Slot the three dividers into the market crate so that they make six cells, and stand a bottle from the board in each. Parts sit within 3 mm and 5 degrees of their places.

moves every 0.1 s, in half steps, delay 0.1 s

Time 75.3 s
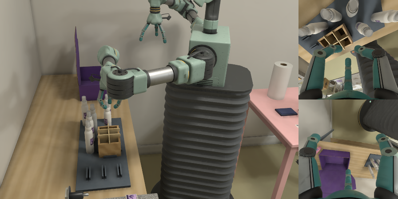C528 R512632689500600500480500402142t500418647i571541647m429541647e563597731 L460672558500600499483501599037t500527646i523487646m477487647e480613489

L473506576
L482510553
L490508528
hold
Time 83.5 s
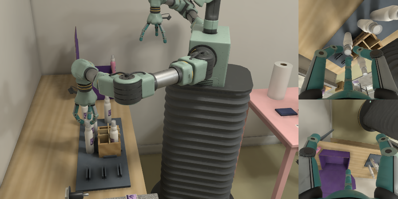C528 R512632689500600500480500402142t500418647i571541647m429541647e563597731 L439678530501600500509500600029t500522647i520488646m480489647e487613479

Lt500495500i496502500m505502500
Lt500495500i496502500m505503500
Lt500495500i496503500m505503500
Lt500499500i500501500m501501500
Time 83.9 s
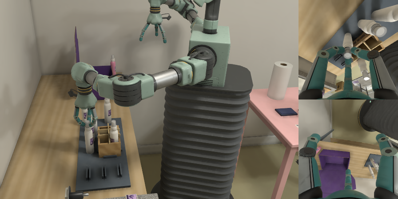C528 R512632689500600500480500402142t500418647i571541647m429541647e563597731 L439681530501600500509500600019t500516647i516490647m485491647e487614479

Lt500495497i493505496m508505495
Lt500489494i486508492m515509491
L503494500t500485491i481511488m519511487
L503474500t500485492i481510489m518511488
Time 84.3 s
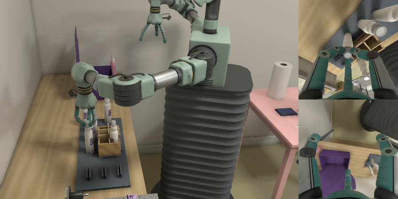C528 R512632689500600500480500402142t500418647i571541647m429541647e563597731 L439681530501600500509500600015t500515646i515492646m487492646e487614479

L503446500t500486493
L503414500t500489494i484508491m514509491
L504392501t500491495i487506493m512508493
L513380499t500489495i485507492m514509492
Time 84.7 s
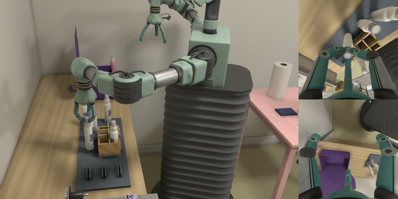C528 R512632689500600500480500402142t500418647i571541647m429541647e563597731 L439673530500600500509500600015t500514646i515492646m487492646e487610479

L527386497t500488494i484508491m516510491
L560420491t500486493i482509489m517511489
L590462487
L591498485i482509490
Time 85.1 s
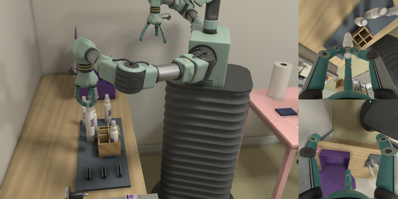C528 R512632689500600500480500402142t500418647i571541647m429541647e563597731 L443654530500600500509500600015t500514646i514492646m487492646e490601477

L570512488
L536510494
L516504499
hold
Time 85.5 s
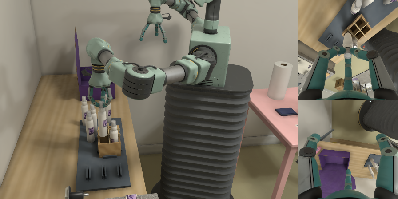C528 R512632688500600500480500402142t500418647i571541647m429541647e563597731 L456655528500600500509500600015t500514646i514492646m487493646e496602470

hold
hold
hold
hold
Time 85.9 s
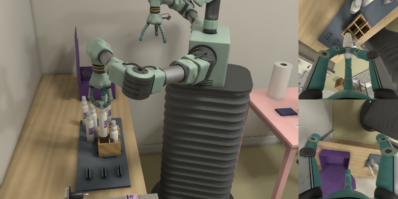C528 R512632689500600500480500402142t500418647i571541647m429541647e563597731 L456655528501600500509500600015t500514646i514492646m487493646e496602470

L501504498
L501512498
L502526497
L504536498
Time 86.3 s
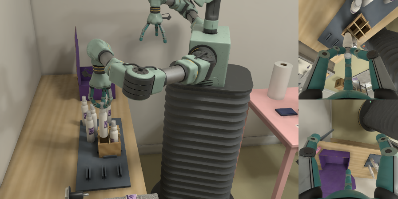C528 R512632689500600500480500402142t500418647i571541647m429541647e563597731 L456656528500600500509500600015t500514646i514492646m487493646e496603470

L503556500
L503572500
L503584500
L503582500
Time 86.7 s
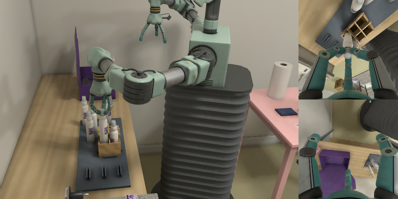C528 R512632689500600500480500402142t500418647i571541647m429541647e563597731 L456668528501600500509500600015t500514646i514492646m487493646e496609470

L503564500
L503542500
L503518500
hold
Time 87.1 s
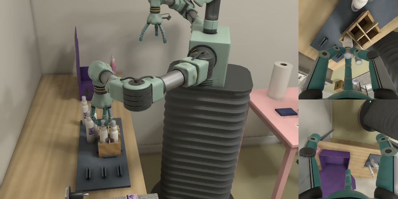C528 R512632689500600500480500402142t500418647i571541647m429541647e563597731 L456679528501600500509500600015t500514646i514492646m487493646e496614470

hold
L503500500t500489495i487507493m513508492
Lt500496499i495502498m505503498
Lt500501500i501500500m499500500
L501494498t500502500i502499500m498499500
L501478498t500503500i503499500m497499500
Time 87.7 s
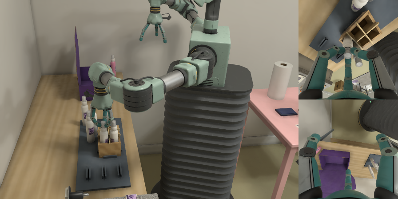C528 R512632689500600500480500402142t500418647i571541647m429541647e563597731 L456679528500600500509500600017t500516646i516491646m486492647e496614470

L500454500t500504500i503498500m497498500
L497424508t500509500i507496500m492496500
L490410518i505497500m493496500
L467428543t500506500
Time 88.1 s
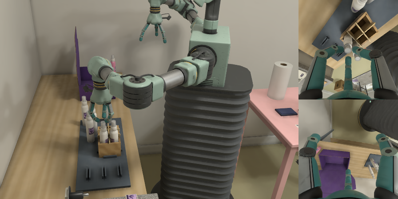C528 R512632689500600500480500402142t500418647i571541647m429541647e563597731 L455669529500600500509500600032t500524646i521488646m479488646e495609470

L443458570
L425486589500500500500
L423498593
L434518581
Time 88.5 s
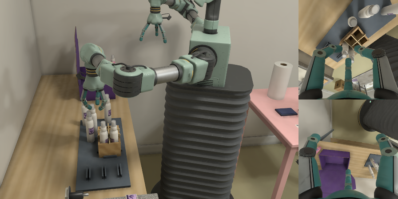C528 R512632689500600500480500402142t500418647i571541647m429541647e563597731 L445664540501600500509500600036t500526646i522487646m477487647e486606480

L448536564500500503500
L469550537
L487550515
L499532502
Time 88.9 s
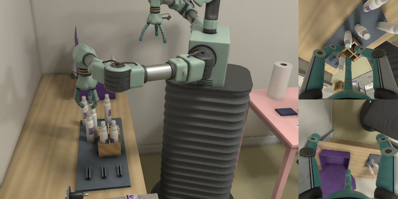C528 R512632689500600500480500402142t500418647i571541647m429541647e563597731 L436670551500600500509500600036t500526646i522487646m477487647e478608493

L502514497
hold
hold
hold
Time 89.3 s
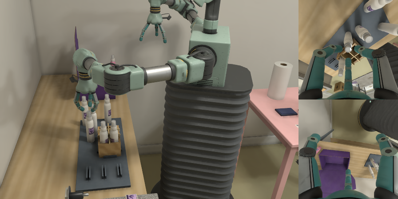C528 R512632689500600500480500402142t500418647i571541647m429541647e563597731 L436674551500600500509500600036t500526646i522487646m477487647e477611494

L503514500t500496500i497501500m504502500
L503530500
L503538500t500496500i497502500m504502500
L501532498t500496500i497502500m504502500
Lt500496500i497502500m504502500
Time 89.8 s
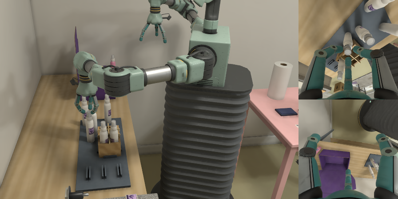C528 R512632689500600500480500402142t500418647i571541647m429541647e563597731 L436678552500600500509500600030t500522646i520488646m480489647e477614494

L501506498t500496500i497502500m504502500
Lt500496500i497502500m504503500
Lt500496500i497502500m504503500
Lt500496500i497502500m504503500
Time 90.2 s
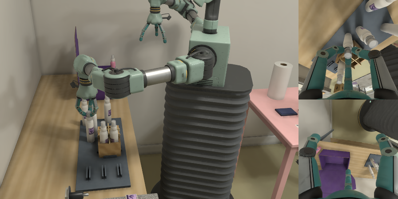C528 R512632689500600500480500402142t500418647i571541647m429541647e563597731 L436681551500600500509500600021t500518646i517491646m484491647e477615494

Lt500501500i496502500m501500499
Lt500497498i496502498m505503497
L503494500t500491495i490506494m512507493
L503476500t500486493i485508491m517510490
L503448500t500489496i488506494m514508493
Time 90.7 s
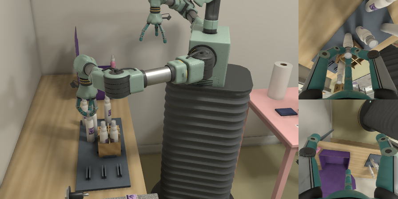C528 R512632689500600500480500402142t500418647i571541647m429541647e563597731 L436680552500600500509500600015t500515646i514492646m487493646e477615494

L504416498t500490496
L511394498
L527382500t500489494i487508492m515509491
L549386500t500488494i485509491m517510490
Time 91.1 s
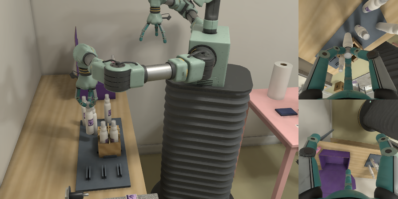C528 R512632689500600500480500402142t500418647i571541647m429541647e563597731 L437663551499600500509500600015t500515646i514492646m487492646e478605493

L581420493t500486493i483510490m518511488
L605458483
L614488460
L605496444
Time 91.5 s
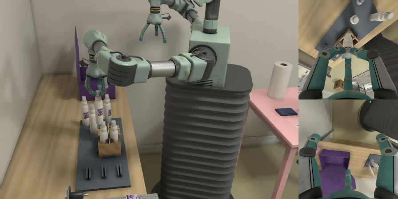C528 R512632689500600500480500402142t500418647i571541647m429541647e563597731 L451653550499600500509500600014t500515646i514492646m487493646e482600488

L580506441
L557512454
L530510475
hold
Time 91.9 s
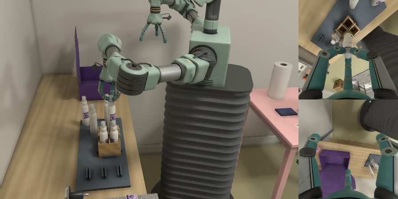C528 R512632688500600500480500402142t500418647i571541647m429541647e563597731 L465655540499600500509500600014t500515646i514492646m487493646e491602475

L503498500
hold
hold
L501504498501500498500
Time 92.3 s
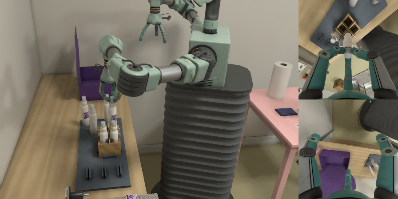C528 R512632689500600500480500402142t500418647i571541647m429541647e563597731 L465655540500600500509500600014t500515646i514492646m487493646e491602475

L501512498
L501524498
L501536498
L503556500
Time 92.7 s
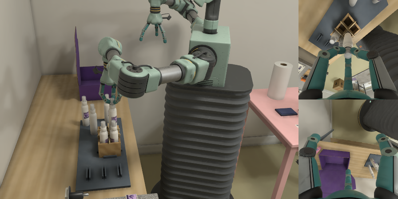C528 R512632689500600500480500402142t500418647i571541647m429541647e563597731 L465658540501600500509499600014t500515646i514492646m487493646e491603475

L503572500
L503582500
L501580498
L501564498502500501500
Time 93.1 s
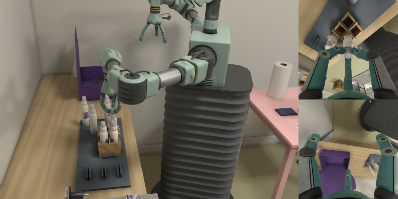C528 R512632689500600500480500402142t500418647i571541647m429541647e563597731 L465673540501600500509500600014t500515646i514492646m487493646e491611475

L503542500m517512489
L503520500
hold
hold
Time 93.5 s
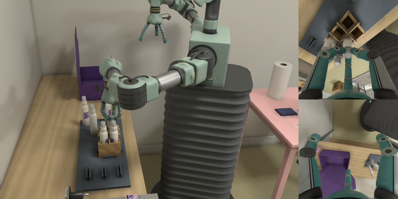C528 R512632689500600500480500402142t500418647i571541647m429541647e563597731 L465679540500600501509499600014t500515646i514492646m487493646e491615474

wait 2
L503500500t500493496i491505495m509506495
Lt500501500i499500500m501500500
Lt500502500i501499500m499499500
L501494498t500502500i502499500m498499500
L501478498t500503500i503498500m497498500
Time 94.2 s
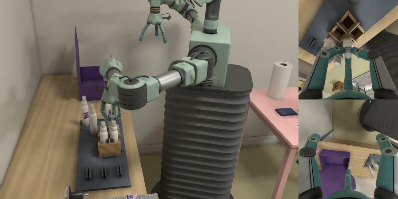C528 R512632689500600500480500402142t500418647i571541647m429541647e563597731 L465679540500600501509499600017t500517646i515492646m486492647e491615474

L500456500t500508500i507496500m492495500
L498430503500498500500t500508500i507496500
L492416511500496500500
L469428534500496500500t500503500
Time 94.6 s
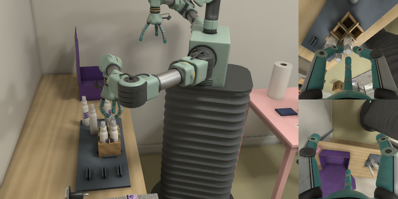C528 R512632689500600500480500402142t500418647i571541647m429541647e563597731 L465673540500600501509499600031t500523646i521488646m480488647e491612474

L443456557500494500500i501499501
L423482575
L417494581498494499500
L418498582499496502500
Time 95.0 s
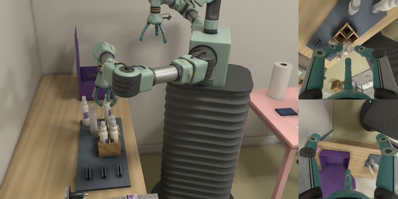C528 R512632689500600500480500402142t500418647i571541647m429541647e563597731 L456664549501600501505499600037t500526646i523487647m478487647e484607484

L422502580499494502500
L434518566
L449538552500494503500
L470550528
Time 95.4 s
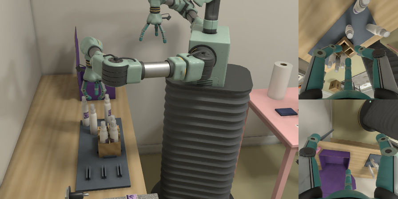C528 R512632689500600500480500402142t500418647i571541647m429541647e563597731 L440666565501600500502500600037t500526646i523487647m477487647e473607503

L488548511500496503500
L498530499
hold
hold
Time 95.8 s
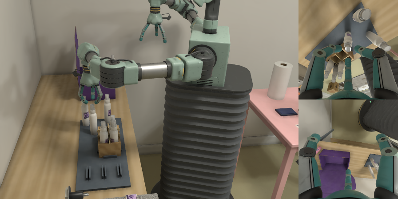C528 R512632689500600500480500402142t500418647i571541647m429541647e563597731 L437673567500600500500500600037t500526646i523487647m477487647e472611506

L504498498
hold
L501502498t500497501i496502500m504502500
L502514497t500496501i495503500m504503500
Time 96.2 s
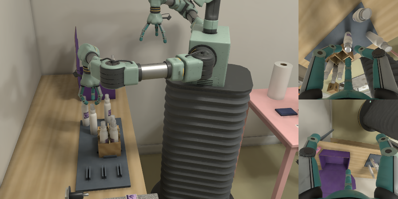C528 R512632689500600500480500402142t500418647i571541647m429541647e563597731 L437674567500600500500500600037t500526646i523487647m477487647e472611505

L502528497t500496500i495503500m504503500
L502536497t500494500i495503500m504503500
L502532497t500494500i495503500m505502500
L502520497t500495500i495503500m505502500
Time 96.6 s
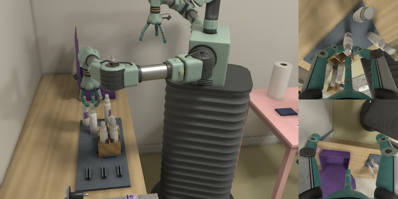C528 R512632689500600500480500402142t500418647i571541647m429541647e563597731 L437678567500600500500500600027t500522647i518489647m482490647e472614505

Lt500494500i495503500m505502500
Lt500494500i497502500m505503500
Lt500496498i495503497m504503498
Lt500491495i487507492m511507493
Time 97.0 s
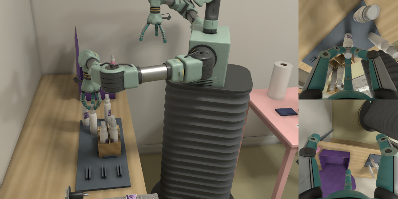C528 R512632689500600500480500402142t500418647i571541647m429541647e563597731 L437680567500600500500500600018t500516648i515491648m485491647e472615505

Lt500486492i481511488m518511488
Lt500485492i480511488m519511488
L503494500i481511488
L503476500
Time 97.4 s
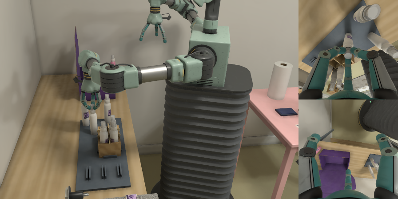C528 R512632689500600500480500402142t500418647i571541647m429541647e563597731 L437681567500600500500500600015t500515646i514492646m487492646e472616505

L503452500
L503422495
L508402489500496500500
L519396469500494500500
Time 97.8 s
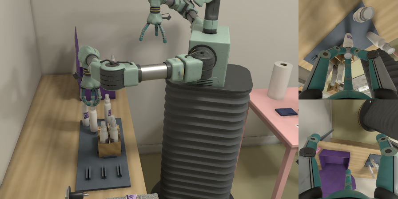C528 R512632689500600500480500402142t500418647i571541647m429541647e563597731 L438672567500600500500500600015t500515646i514492646m487492646e472609504

L531402449500492500500
L547428423501492498500
L557454405501494498500
L560480398500494497500
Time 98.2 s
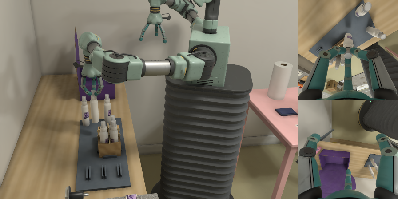C528 R512632689500600500480500402142t500418647i571541647m429541647e563597731 L442657560499600500496500600015t500515646i514492646m487492646e476601497

L557490401498494499500
L548496421
L537498443
L522498469
